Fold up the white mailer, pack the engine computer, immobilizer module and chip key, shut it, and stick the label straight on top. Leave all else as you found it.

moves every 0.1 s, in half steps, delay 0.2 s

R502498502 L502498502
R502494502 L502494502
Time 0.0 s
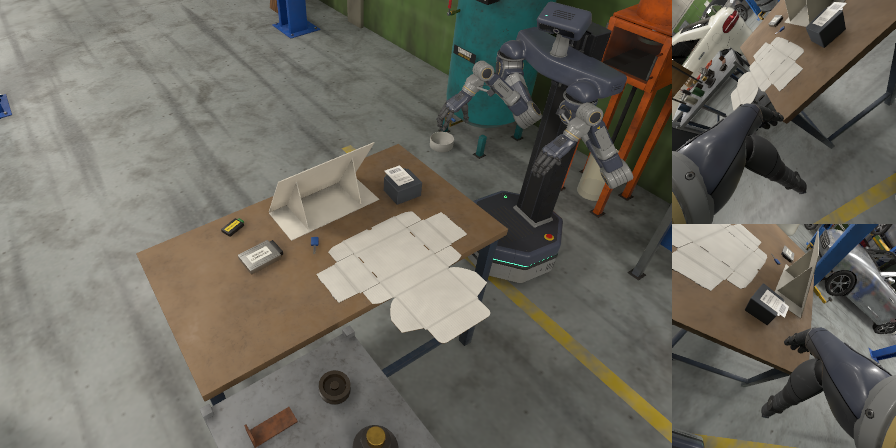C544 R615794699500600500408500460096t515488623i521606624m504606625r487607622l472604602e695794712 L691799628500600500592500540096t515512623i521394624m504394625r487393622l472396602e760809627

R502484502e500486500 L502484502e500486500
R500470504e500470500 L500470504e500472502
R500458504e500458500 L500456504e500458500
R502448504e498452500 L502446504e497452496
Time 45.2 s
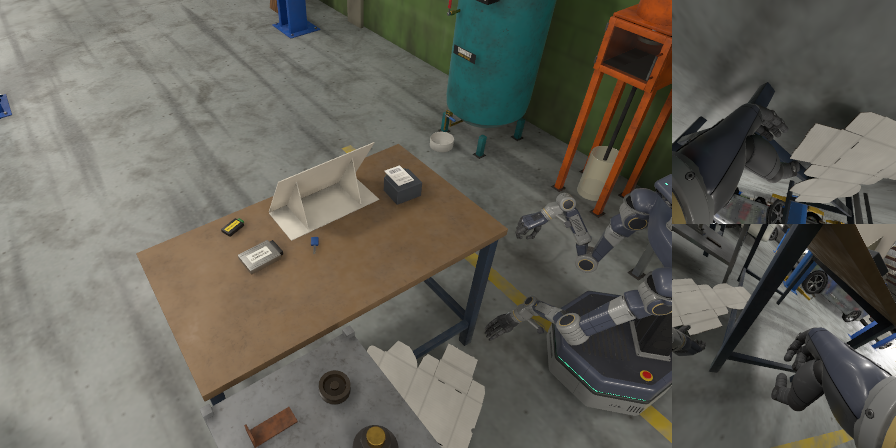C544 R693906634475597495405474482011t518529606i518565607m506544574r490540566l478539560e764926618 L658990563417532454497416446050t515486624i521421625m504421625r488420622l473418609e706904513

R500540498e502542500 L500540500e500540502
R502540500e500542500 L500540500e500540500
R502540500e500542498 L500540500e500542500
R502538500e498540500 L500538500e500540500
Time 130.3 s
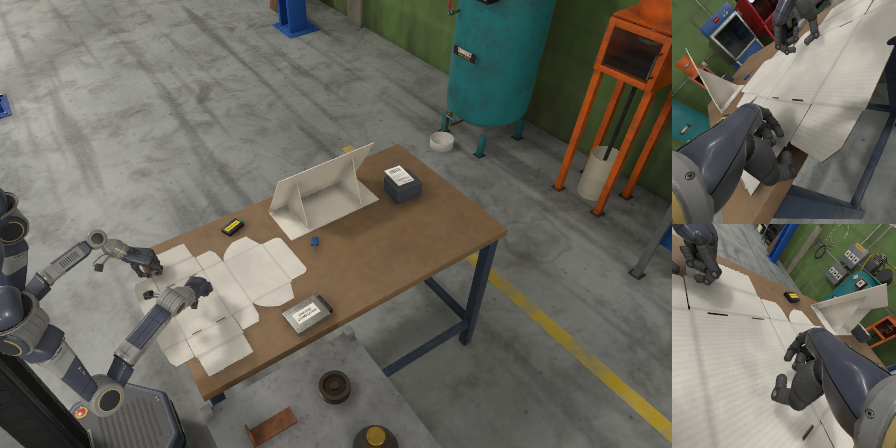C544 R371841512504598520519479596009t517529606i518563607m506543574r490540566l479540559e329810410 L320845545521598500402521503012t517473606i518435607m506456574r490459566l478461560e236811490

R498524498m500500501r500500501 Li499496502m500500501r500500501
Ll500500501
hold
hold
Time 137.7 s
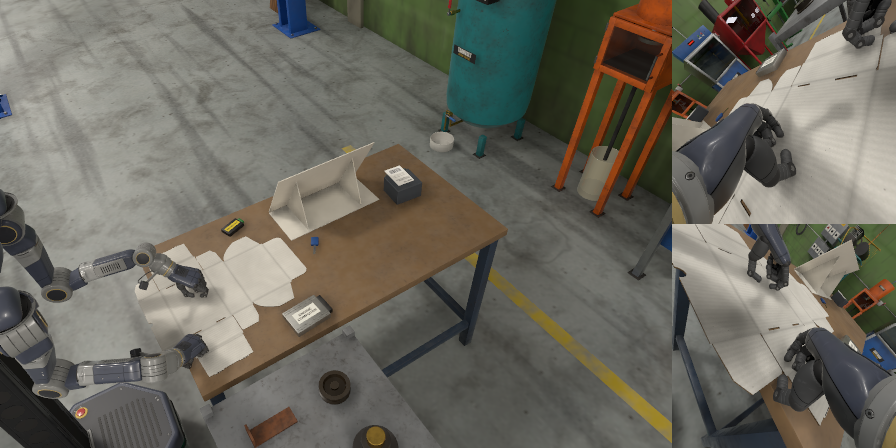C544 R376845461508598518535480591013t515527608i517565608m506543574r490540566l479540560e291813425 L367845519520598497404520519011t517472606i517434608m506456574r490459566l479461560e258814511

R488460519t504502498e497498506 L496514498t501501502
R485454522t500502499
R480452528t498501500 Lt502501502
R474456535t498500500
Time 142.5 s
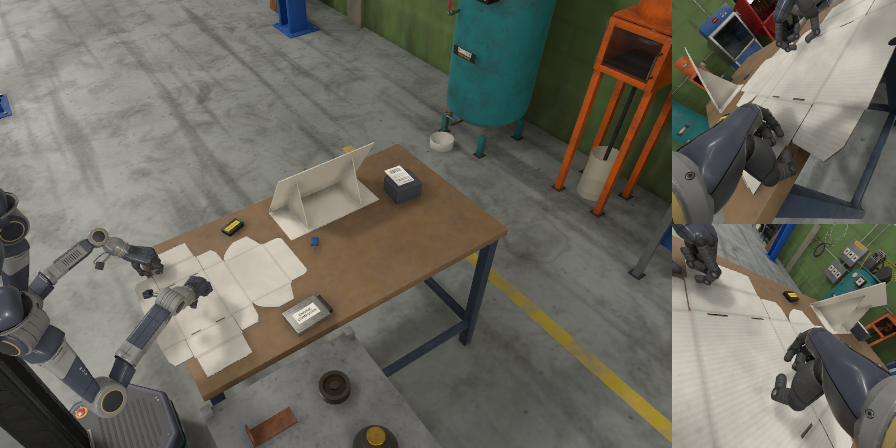C544 R371840512504598520520480596012t518528607i517565608m506543574r490540566l479540560e331809408 L320846546521598499402521504010t517471606i517434608m506456574r490459566l479461560e238812491

R500520498 L500502498
L505502495t500502501
L512502483t501502501
L517500476t501502501
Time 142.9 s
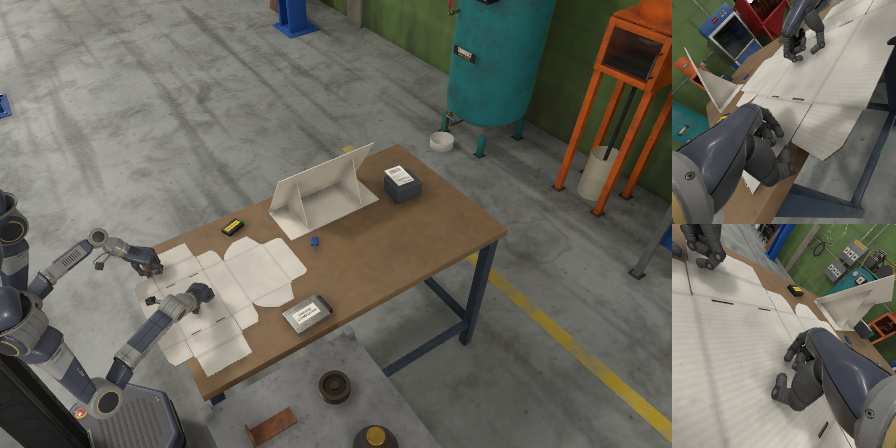C544 R371845512504598520521480596010t518529605i517565608m506543574r490540566l479540560e330810408 L320846546521598500402521504010t517471606i517434608m506456574r490459566l479461560e238812491

L512494481
Rt499498502 L505490491t502501501
L505484493
L505480491t504499500
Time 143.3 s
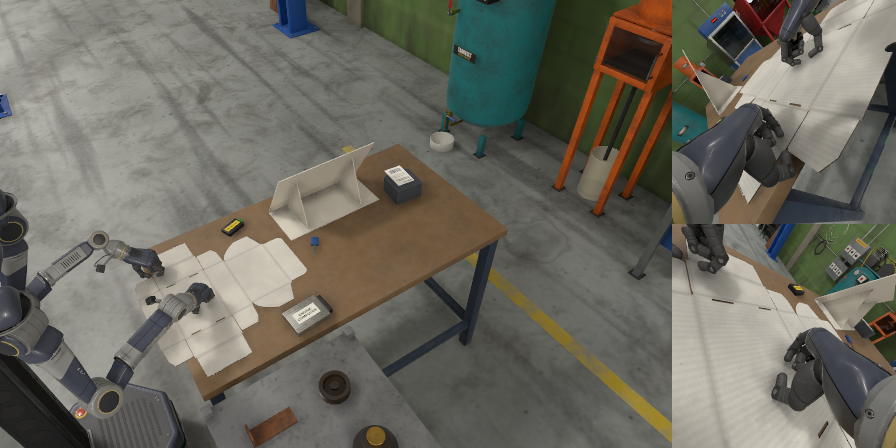C544 R371845512504598519521480596010t518529605i517565608m506543574r490540566l479540560e331810409 L322845543520598500402520504013t515473607i517434608m506456574r490459566l479461560e237811491

L508470487
L510462483t504498499
Rt500498503 L515456480t501499499
L522454472t499499499
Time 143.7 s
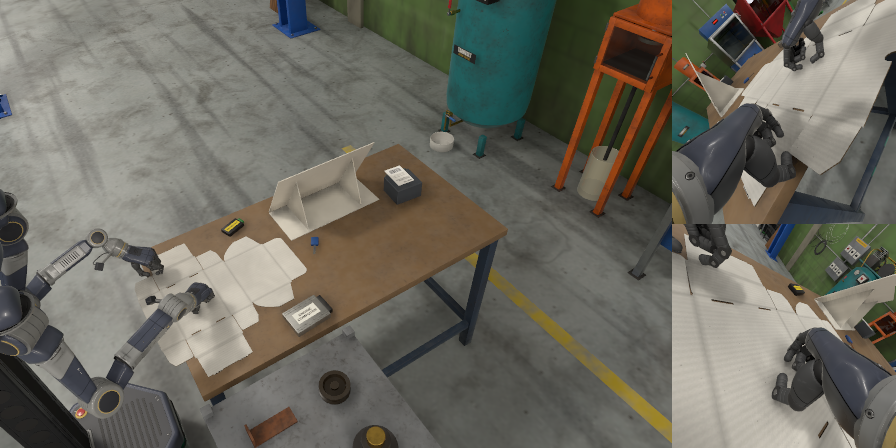C544 R371845512504598519521480596011t517529606i517565608m506543574r490540566l479540560e331810409 L323840541521598499402521504012t518473607i517434608m506456574r490459566l479461560e237811491

L525456463
Rt500497503 L529462457
L532476454
L534490450
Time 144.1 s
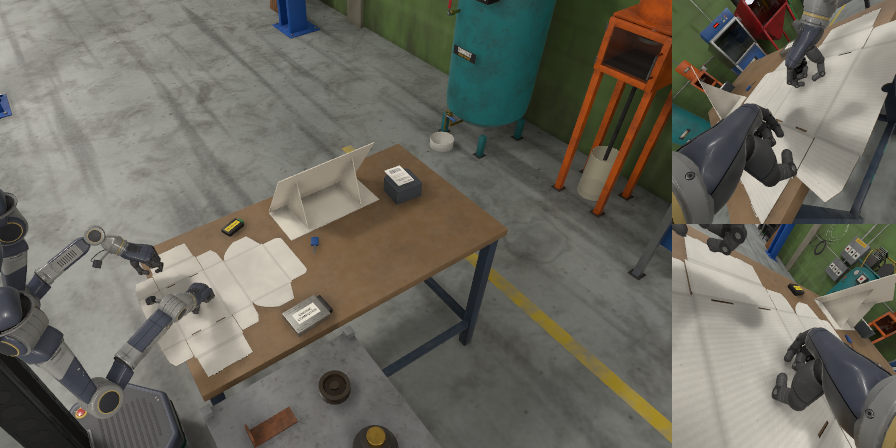C544 R371845512504598519521480596010t517529606i517565608m506543574r490540566l479540560e331810408 L328831534521598499402521504011t518472606i517434608m506456574r490459566l479461560e236812493

Rt499496503 L535508448
L532524452
L530538455
L525544461
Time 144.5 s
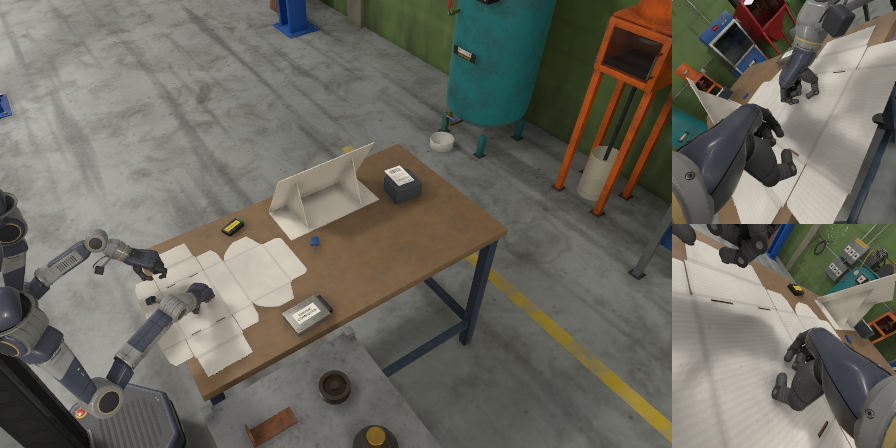C544 R371845512504598520521480596010t517529606i517565608m506543574r490540566l479540560e331810409 L335830524520598499402520504011t518471606i517434608m506456574r490459566l479461560e235812495

L520542472
Rt500496503 L512538481
L507532491
L504520497
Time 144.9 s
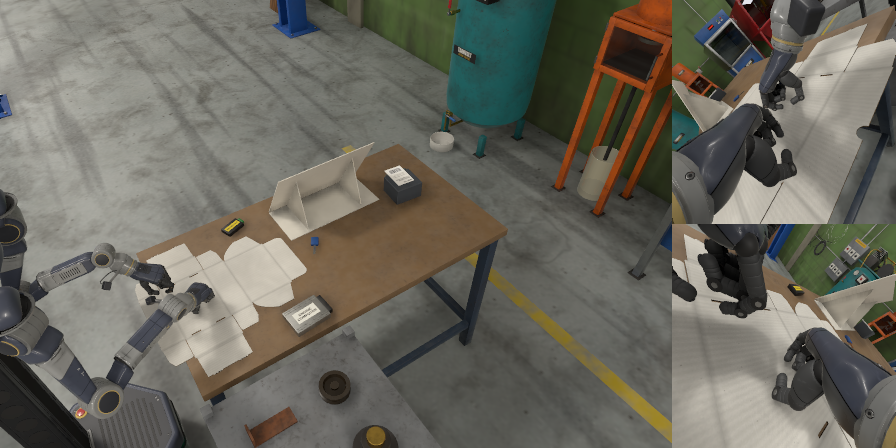C544 R371845512504598520521480596010t517529606i517565608m506543574r490540566l479540560e331810409 L340839516520598499402520504011t518471606i517434608m506456574r490459566l479461560e233811496

Rt500495503 L500488502
R498510500 L495456507
R500472498e509496495 L487432521
R503428490t500495503e519490492 L478424534
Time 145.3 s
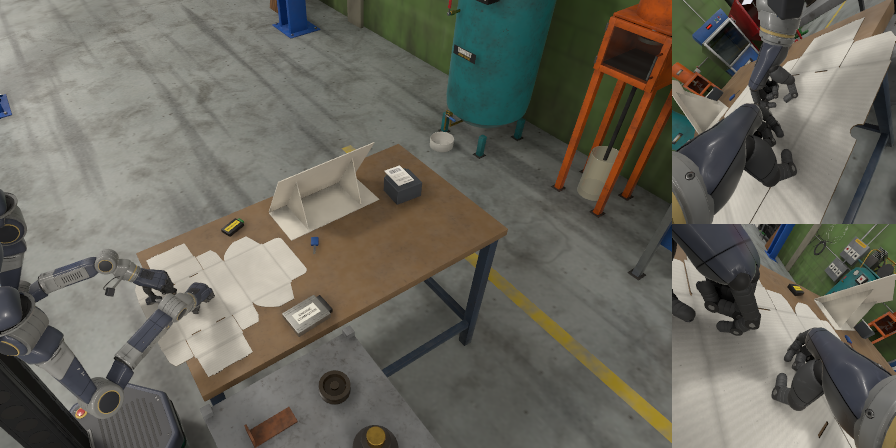C544 R371845512504598519521480596011t517529606i517565608m506543574r490540566l479540560e331810409 L340840516521598499402521504011t518471606i517434608m506456574r490459566l479461560e233812496

R508404471t500501500e516490486 L466426548
R508410449t500503498e505494478 L458438559500502500500
R513436425e484502470 L473458569500510500500
R520458406t500502498e466506466 L493476574500518500500
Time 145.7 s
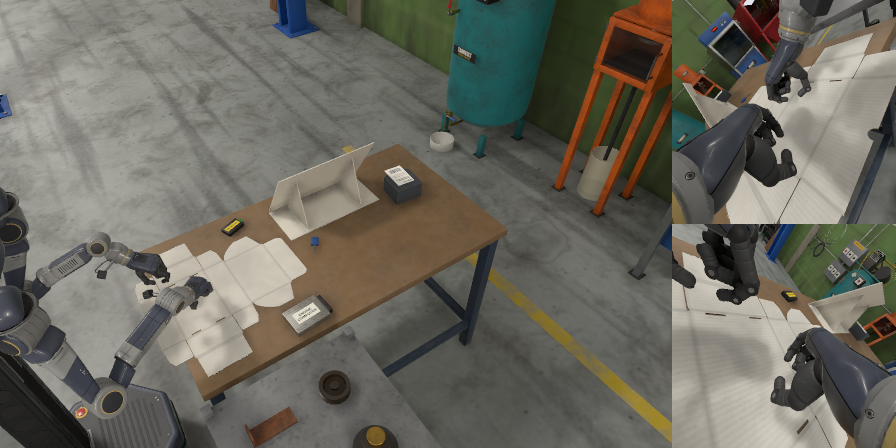C544 R373830508504598520521480596014t517525609i517565608m506543574r490540566l479540560e333808406 L335824524521598499402521504011t518471606i517434608m506456574r490459566l479461560e238813497

R523470398e460508467 L501484577500522500500
R521472396e463506471 L501484571500522500500
R519470396 L499490542500514500500
R518472401 L498496514
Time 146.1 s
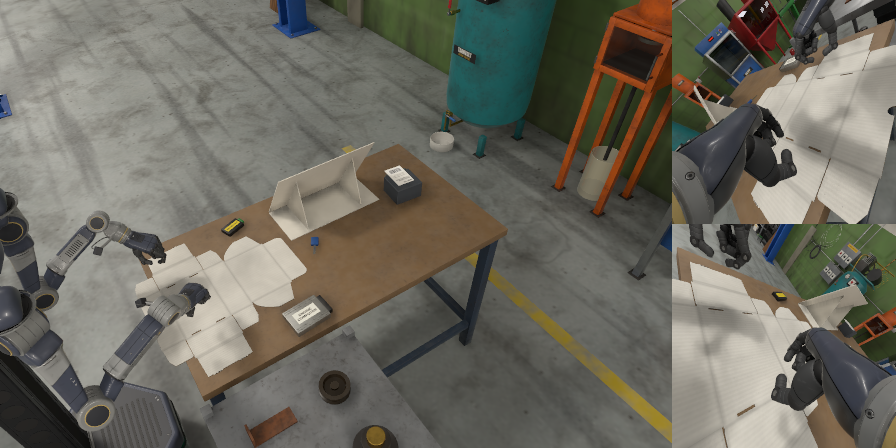C544 R377821488504598521521479596011t517528606i517565608m506543574r490540566l479540560e325810399 L333819540521598497404521517011t518471606i517434608m506456574r490459566l479461560e252815507

R510482437
hold
hold
hold
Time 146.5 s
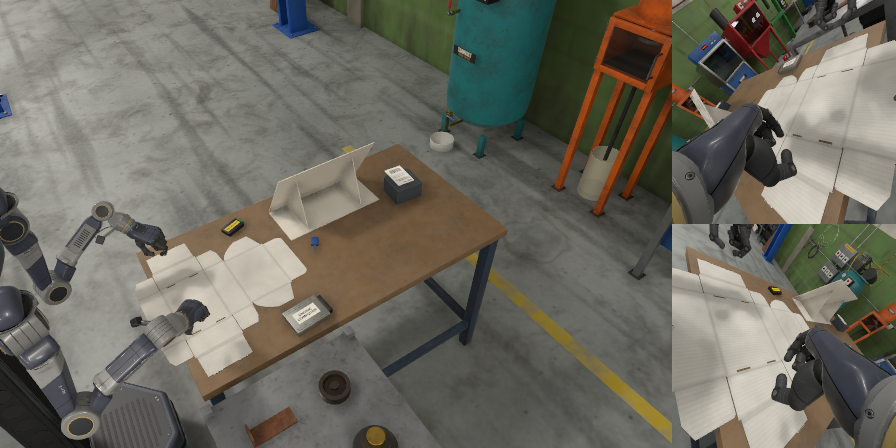C544 R380816471504598521520479596011t517528606i517565608m506543574r490540566l479540560e322810396 L333818544521598496404521521011t518471606i517434608m506456574r490459566l479461560e254815509

hold
R498500498
L496498498
hold
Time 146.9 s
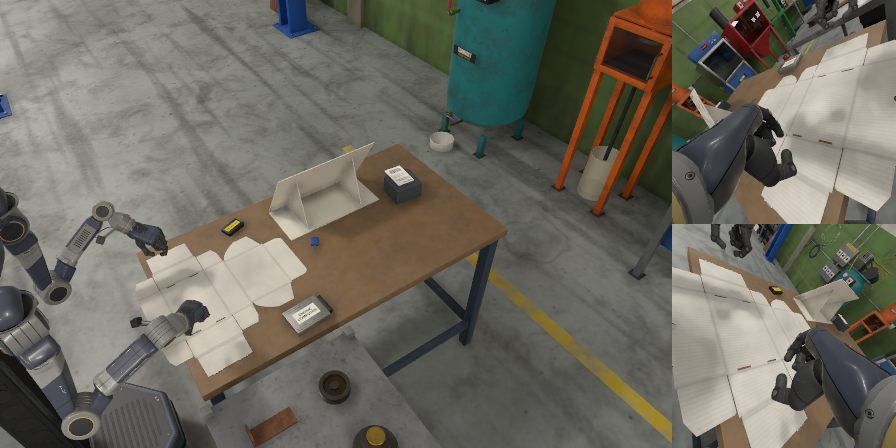C544 R380817472504598520520480596011t517528606i517565608m506543574r490540566l479540560e322810396 L333818544521598496404521521011t518471606i517434608m506456574r490459566l479461560e254815509

hold
hold
R498498500e497504508 L498500500
Re491508523
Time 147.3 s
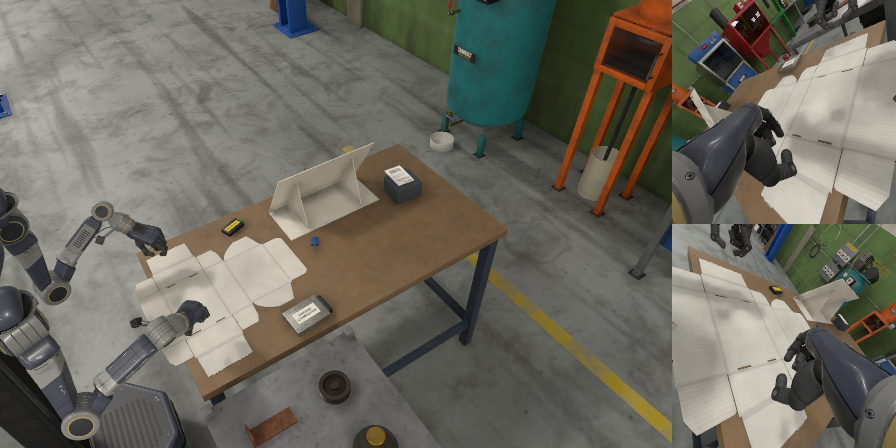C544 R380817471504598520520480596011t517528606i517565608m506543574r490540566l479540560e322810396 L333818544521598496404521520011t518471606i517434608m506456574r490459566l479461560e254815509

Re486512535
Re485512537
Re488510533
Re490508531
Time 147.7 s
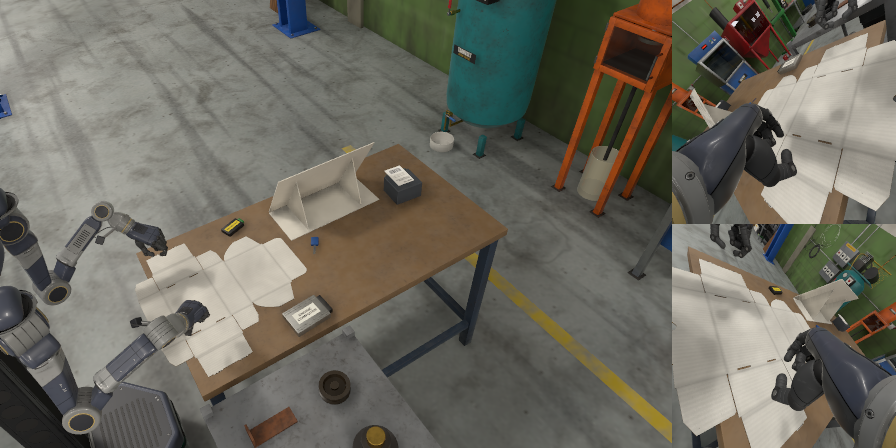C544 R380817471504598520521479596011t517528606i517565608m506543574r490540566l479540560e319812403 L333818544521598496404521520011t518471606i517434608m506456574r490459566l479461560e253815509

R500500498500500498500e491506527
Re491504525
Re493504523
R497500496e491504523 L502498496
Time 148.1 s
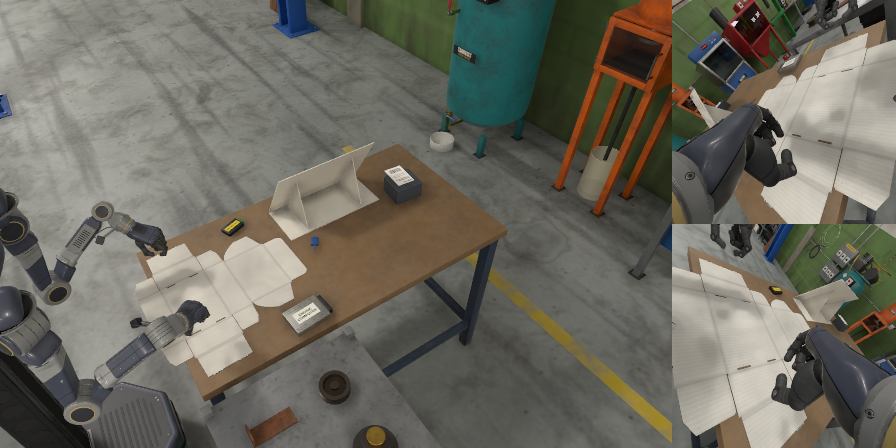C544 R380817471505598520520479596011t517528606i517565608m506543574r490540566l479540560e317813409 L333818544521598496404521520011t518471606i517434608m506456574r490459566l479461560e254815509

R492514469500512500500 L531496480
R485534440500524500500 L565492460
R485554438500524500500 L583490450
R487568454500516500500 L585490448
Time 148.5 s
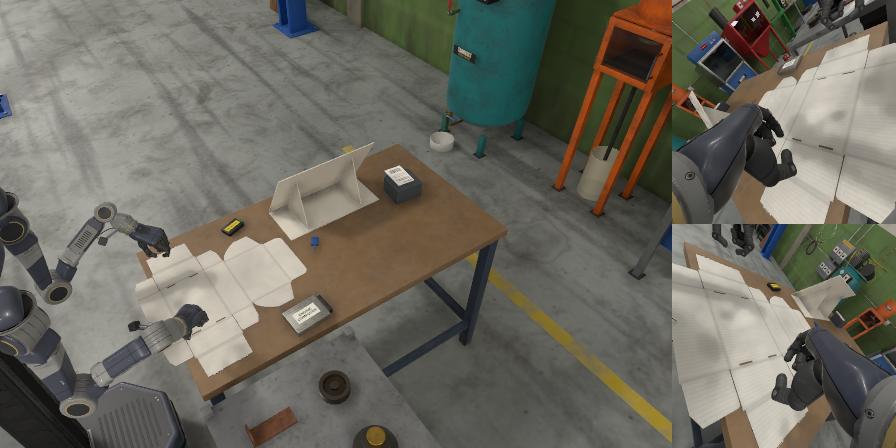C544 R379820465506598520529479594011t517528606i517565608m506543574r490540566l479540560e308815413 L340817539520598496404521521011t518471606i517434608m506456574r490459566l479461560e255815511

R493576477500508500500 L585498448
R499576492 L581510445
R498566498 L563538447
R498552500 L544564451
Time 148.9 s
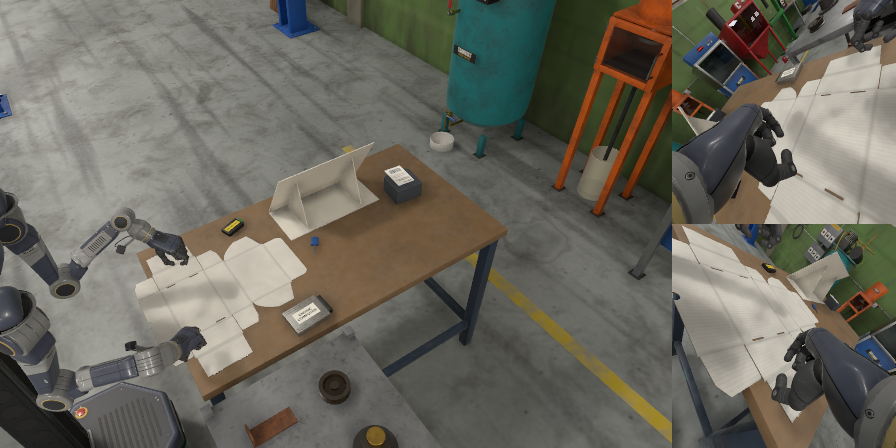C544 R377836459508598520536479591011t517528606i517565608m506543574r490540566l479540560e295814418 L359817528520598496404520521011t518471606i517434608m506456574r490459566l479461560e263814516

R498538500 L527582461
R498528500 L515588474500498498500
R498516502 L506582487
L500570496
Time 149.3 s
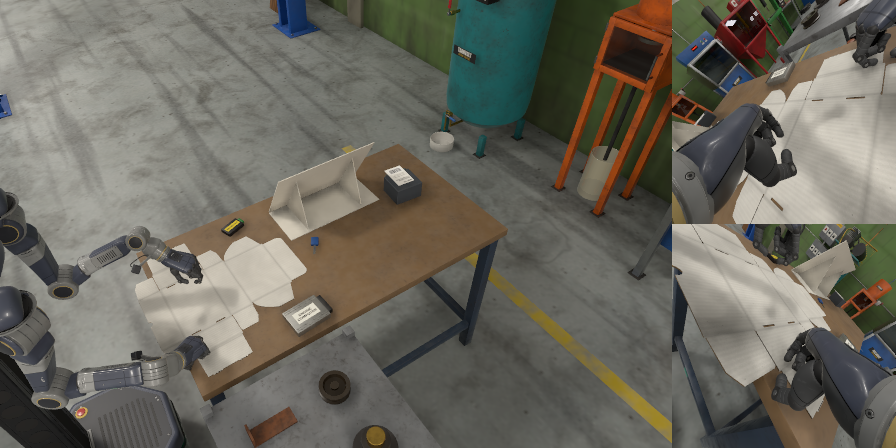C544 R377846459508598520536479591011t517528606i517565608m506543574r490540566l479540560e292814418 L366834519520598496404521520011t518471606i517434608m506456574r490459566l479461560e261814513

L498554500
L498540500
R496506502t501500501 L498522500
R493506505
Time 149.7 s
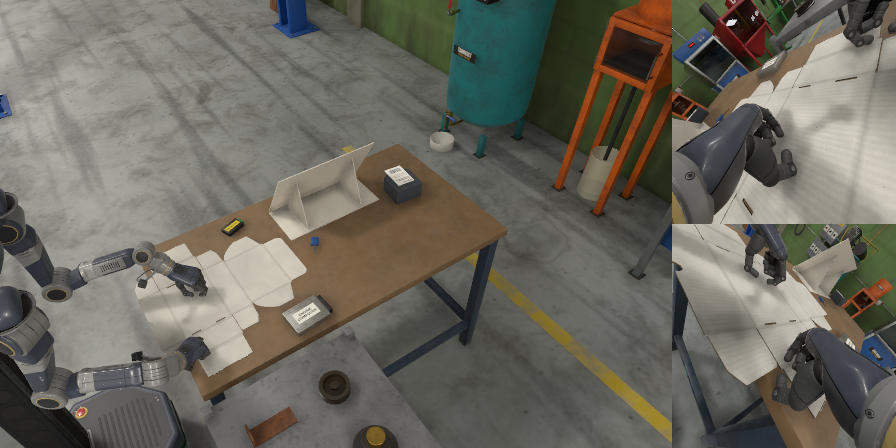C544 R377846459508598519536480591011t517528606i517565608m506543574r490540566l479540560e292814418 L367845519521598496404522520011t518472606i517434608m506456574r490459566l479461560e258814511

R488506517
R483504526
R485498520 Lt500501501
R493492511t503500501
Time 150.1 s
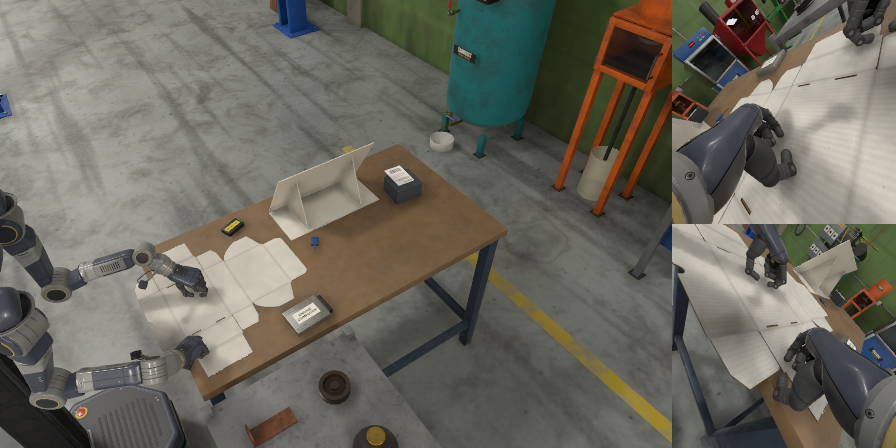C544 R376846461508598519536480591011t516528606i517565608m506543574r490540566l479540560e291814418 L366845519520598496404521520011t518471606i517434608m506456574r490459566l479461560e258814512

R495486509
R493480509t505501499
R490472513t505502498
R488464519 Lt500501502
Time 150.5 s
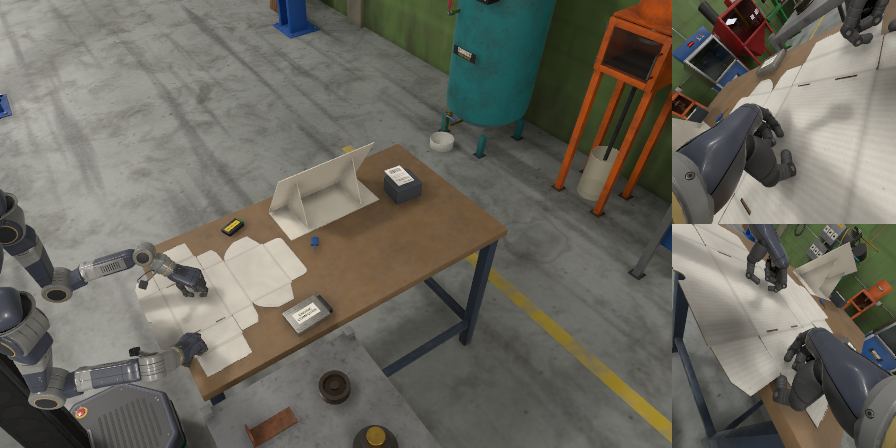C544 R375843462508598519536479591013t516527608i517565608m506543574r490540566l479540560e291814418 L366845519520598497404520520011t517472606i517434608m506456574r490459566l479461560e258815512

R483456526 Lt501501502
R480452528t499501500
R476454535t498500500 Lt501501502
R471462543t498500500
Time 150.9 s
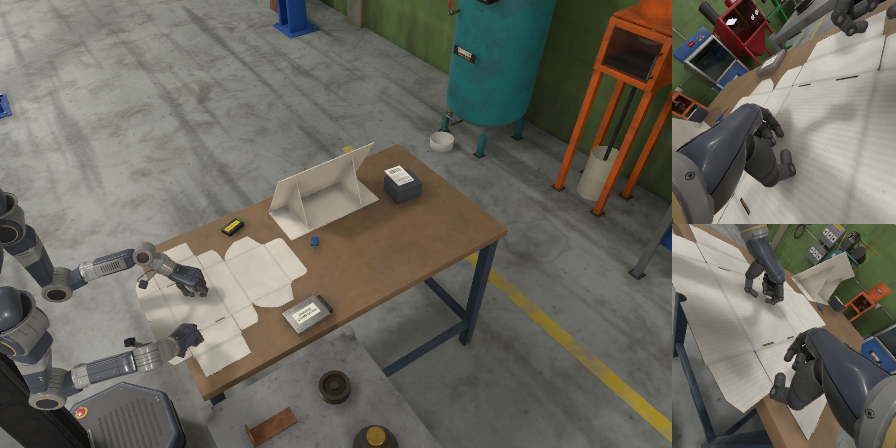C544 R372835467508598520536479591011t520529606i517565608m506543574r490540566l479540560e291814418 L366845519520598497404521520011t517471606i517434608m506456574r490459566l479461560e258814512

R468474546 Lt502501502
R466488550
R466506550
R466522548
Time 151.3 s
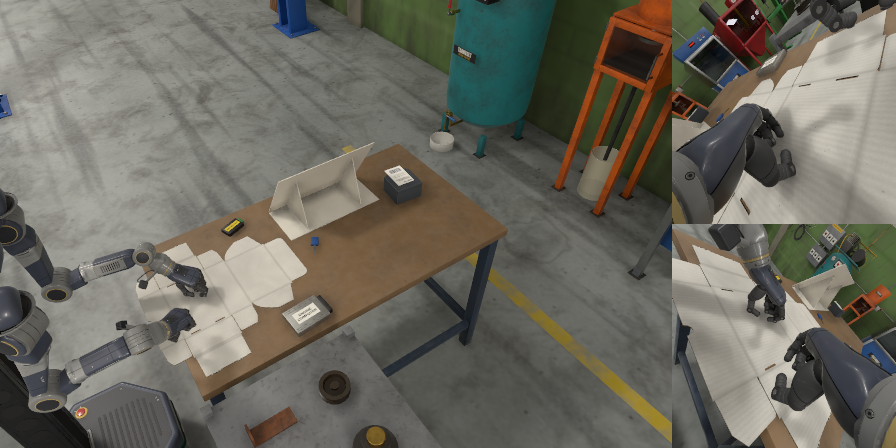C544 R365829477508598519536479591011t518529606i517565608m506543574r490540566l479540560e289813416 L366845519521598497404521520011t517471606i517434608m506456574r490459566l479461560e258814512

R468534544 Lt502502502
R473542539
R480544528e477494503
R488540519
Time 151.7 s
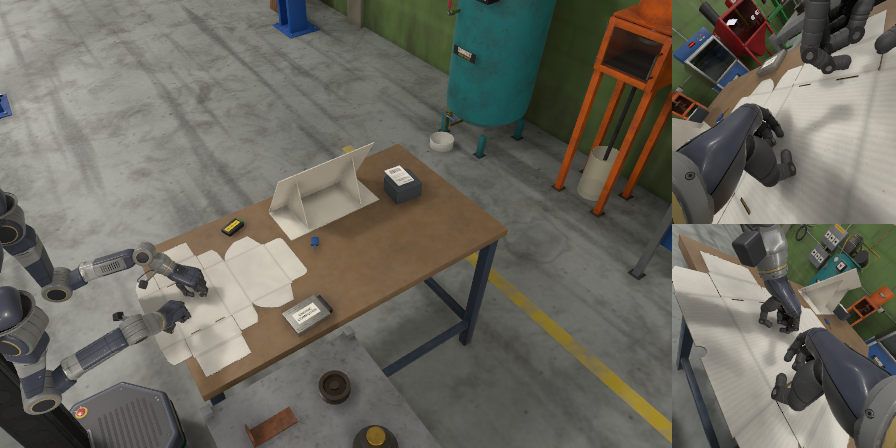C544 R358836487508598519536479591011t518529606i517565608m506543574r490540566l479540560e285812415 L367845519521598497404521520011t517471606i517434608m506456574r490459566l479461560e258814512

R493532511
R495520505
R500490498
R505460491 L496510498
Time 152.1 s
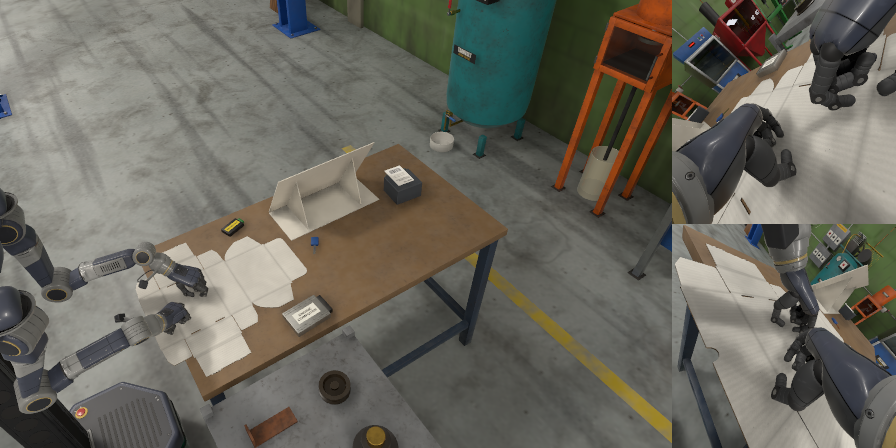C544 R357843490508598519536479591011t518529606i517565608m506543574r490540566l479540560e282811415 L367845519521598496404521520011t517471606i517434608m506456574r490459566l479461560e258815512

R515436480 L496474500t502502502
R522424468 L492428503
R530424453 L478402515t500500499
R538436440 L458410527500500500500t499499499
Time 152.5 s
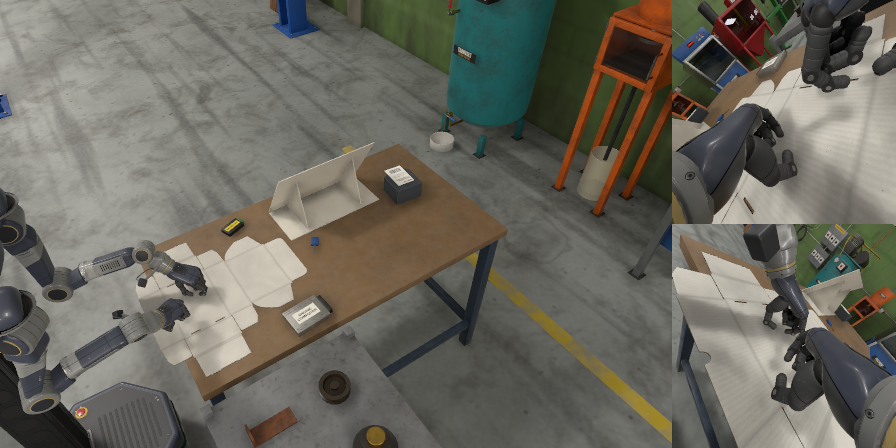C544 R360831486508598520536479591011t518529606i517565608m506543574r490540566l479540560e287813415 L366838520520598496404521520013t519473608i517434608m506456574r490459566l479461560e259815512

R551456446500492500500 L436434543t498499499
R563474463500482502500 L421456555t499499499
R570484472498478502500 L414468558
R568486472498478500500 L412472560
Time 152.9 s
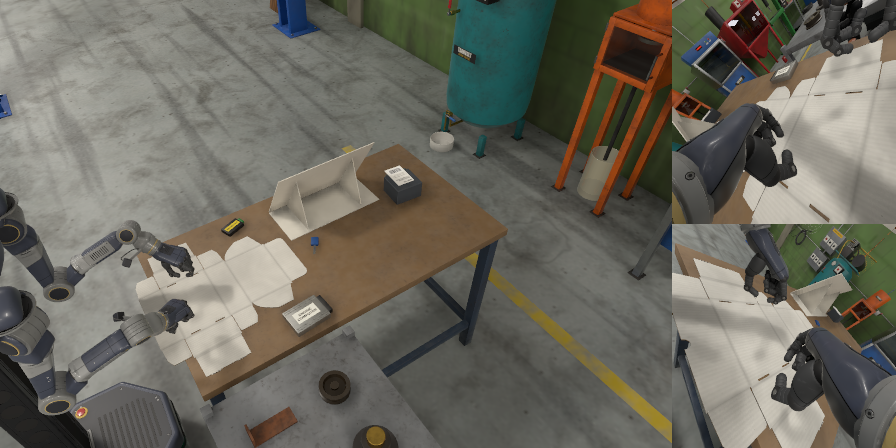C544 R370820475506598520530479593011t518529606i517565608m506543574r490540566l479540560e302815414 L354823529521598496404521520012t517472607i517434608m506456574r490459566l479461560e257815511

R543490481500486500500 L410472560
L414472558
R498498500 L443482537
L476492513
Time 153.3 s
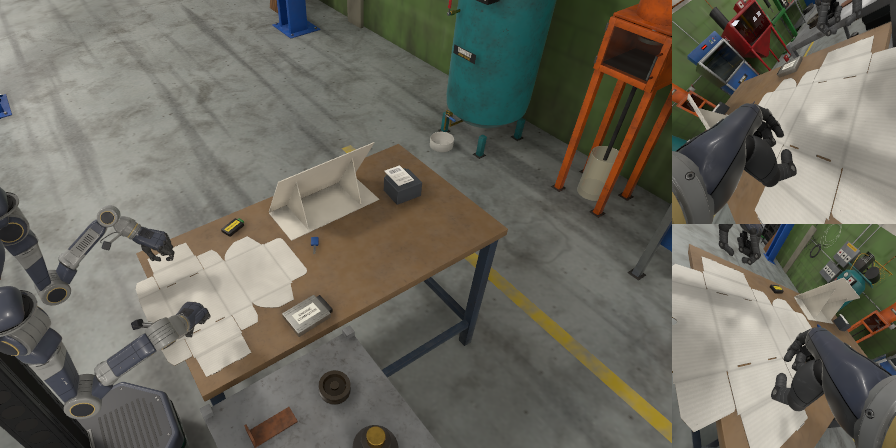C544 R380818471504598520520480596011t518529606i517565608m506543574r490540566l479540560e316814412 L336817541521598496404521520011t517471606i517434608m506456574r490459566l479461560e254815509

hold
hold
hold
hold
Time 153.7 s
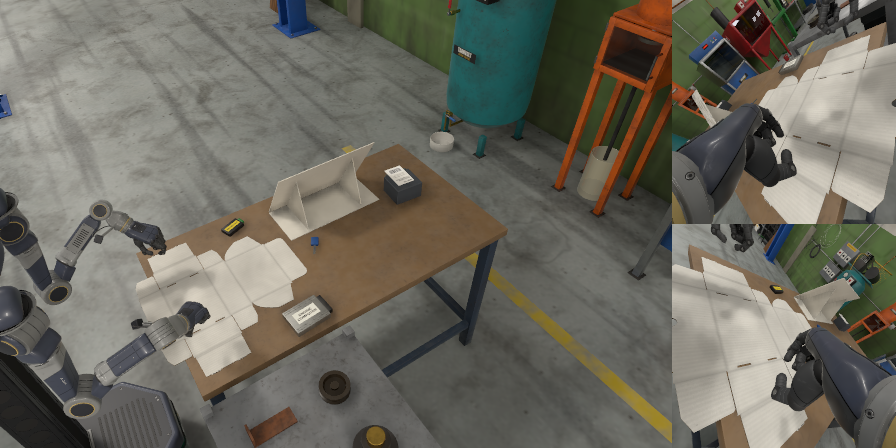C544 R380818471504598520520480596011t518529606i517565608m506543574r490540566l479540560e316814412 L333816543520598496404521520011t517471606i517434608m506456574r490459566l479461560e254815509

R491494541 L465518510500488500500
R488492585 L435538518500476500500
R484490601 L437558519500478500500
R484490601e545488508 L458572513500486500500
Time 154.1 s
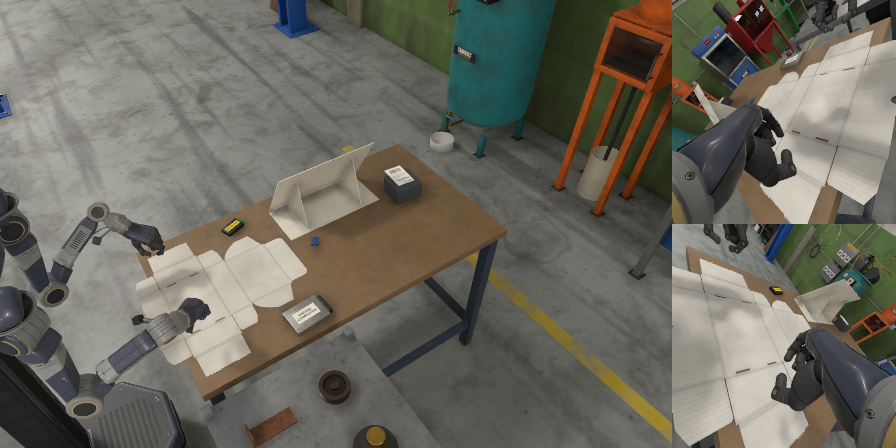C544 R379818480504598520520480596011t518529606i517565608m506543574r490540566l479540560e319813412 L326820545520598498403521511011t517471606i517434608m506456574r490459566l479461560e248815503

R484500599e543488511 L479578506
R482514595502502498500e532490518 L494574501
R476540580 L498564500
R472564561 L498550498
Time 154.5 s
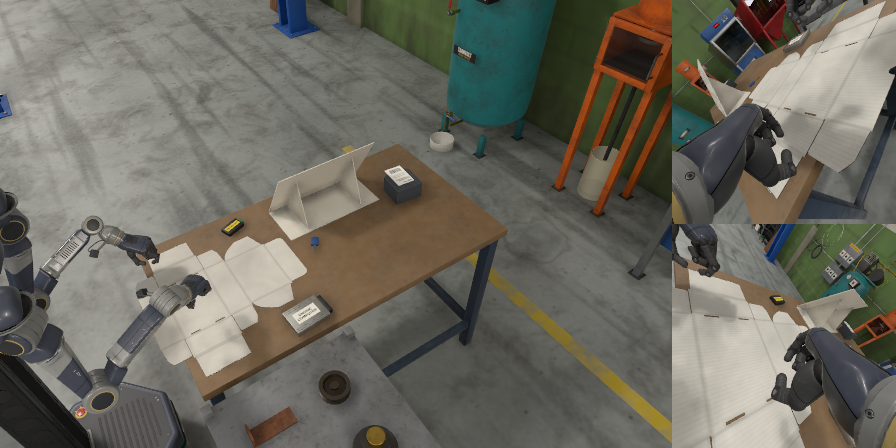C544 R376818502504598520520480596011t518529606i517565608m506543574r490540566l479540560e328811415 L321836547521598499402521505011t517471606i517434608m506456574r490459566l479461560e241813494

R473582541 L496538498
R481588524 L498528498
R491582511500502500500 L498514498
R496568503 L500504498
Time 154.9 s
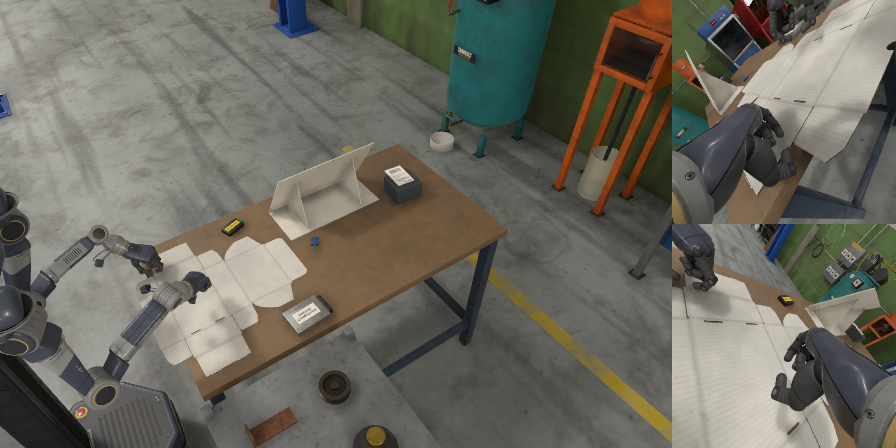C544 R371834512504598520521479596011t518529606i517565608m506543574r490540566l479540560e323812416 L320846547521598499402521505011t517471606i517434608m506456574r490459566l479461560e240812492

R498552500 L500502500500498500500
R498538498 Lt500501501
R500520498 L500502496
R498518498500500500500 L505502493
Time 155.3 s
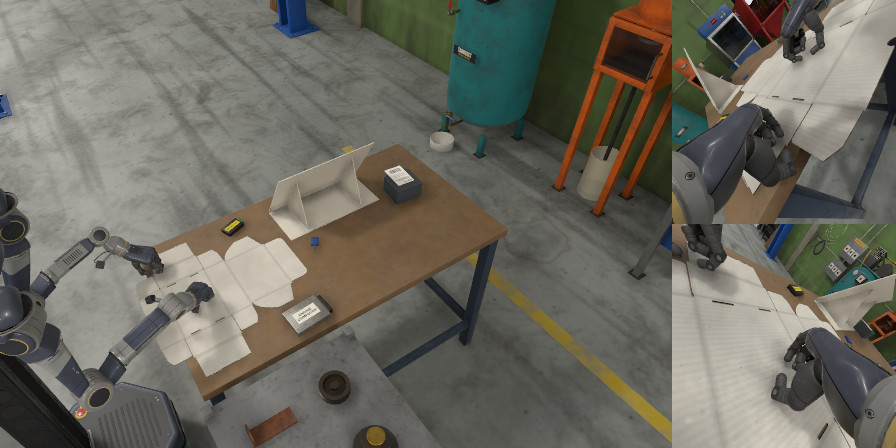C544 R371845512504598520521479595010t518529606i517565608m506543574r490540566l479540560e320813416 L320846547521598499402521505011t517471606i517434608m506456574r490459566l479461560e239812492

L512500483
Rt499498502 L515498476t501501501e495498489
L510494483
L505488491
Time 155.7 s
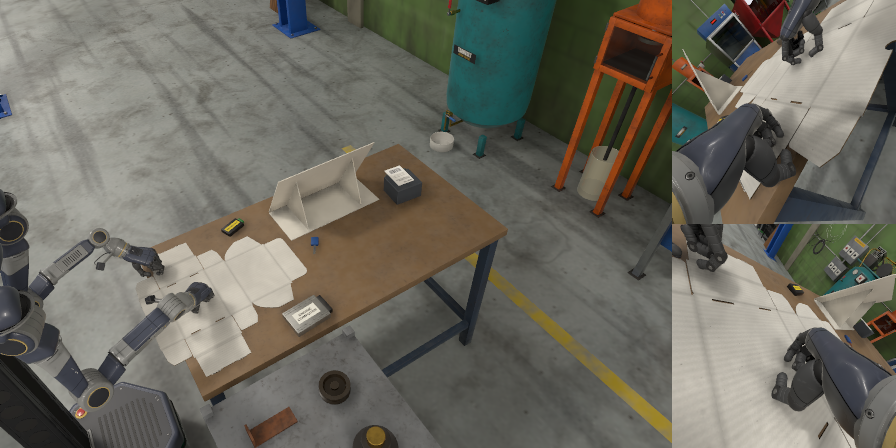C544 R371845512505598519522480596010t518529605i517565608m506543574r490540566l479540560e320813416 L322846544520598499402520505012t516472606i517434608m506456574r490459566l479461560e239812491

Rt499498502 L505484493t503500500
R500518498 L507480491t504499500
Rt500497502 L510470487t504499499
L510462481t505498499
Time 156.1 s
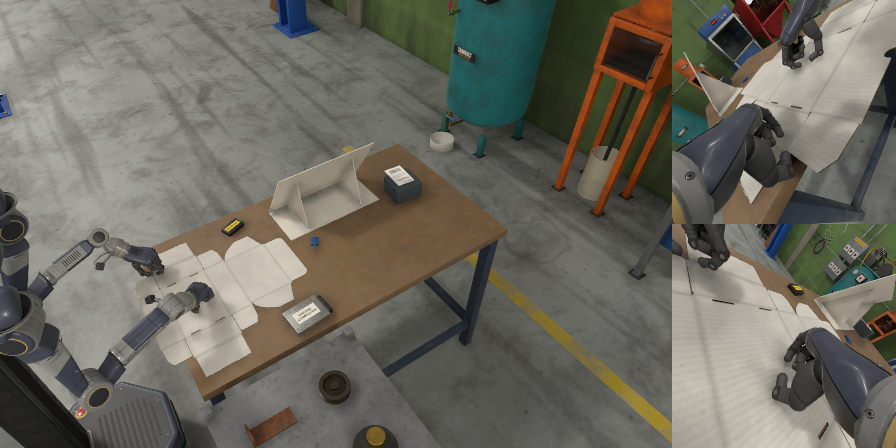C544 R371845512505598519522480596010t517529606i517565608m506543574r490540566l479540560e320813416 L322843544521598499402521505013t515474608i517434608m506456574r490459566l479461560e239812491

L515456480t500499499
L520454472
Rt499497503 L525456463
L527464457
